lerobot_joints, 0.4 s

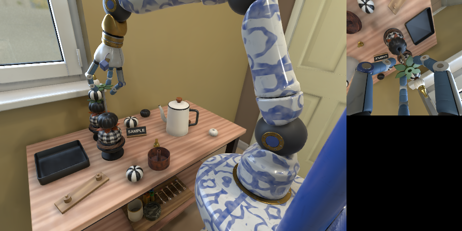R joints -7 20 30 85 -12 59 8, 532 269 1058, 27 17 -95, 83 47 32, 46, tips 0 -29 145, 29 13 146, -29 14 146. Torso joints 468. Base. Camera -49 442 1258, 68 -56 -47, -62 -78 4
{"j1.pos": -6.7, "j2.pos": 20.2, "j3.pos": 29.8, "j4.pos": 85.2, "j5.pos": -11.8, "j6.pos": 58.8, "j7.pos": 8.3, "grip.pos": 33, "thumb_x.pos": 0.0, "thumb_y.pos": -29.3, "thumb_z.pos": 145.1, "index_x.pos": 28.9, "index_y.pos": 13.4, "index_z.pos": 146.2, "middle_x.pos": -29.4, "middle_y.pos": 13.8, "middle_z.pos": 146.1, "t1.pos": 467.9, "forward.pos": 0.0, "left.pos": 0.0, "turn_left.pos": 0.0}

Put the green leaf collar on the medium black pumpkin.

{"j1.pos": -6.6, "j2.pos": 20.4, "j3.pos": 29.6, "j4.pos": 87.2, "j5.pos": -12.0, "j6.pos": 56.7, "j7.pos": 8.5, "grip.pos": 22, "thumb_x.pos": 0.0, "thumb_y.pos": -29.7, "thumb_z.pos": 145.1, "index_x.pos": 21.6, "index_y.pos": 12.2, "index_z.pos": 144.6, "middle_x.pos": -22.1, "middle_y.pos": 12.6, "middle_z.pos": 144.5, "t1.pos": 467.9, "forward.pos": 0.0, "left.pos": 0.1, "turn_left.pos": 0.0}
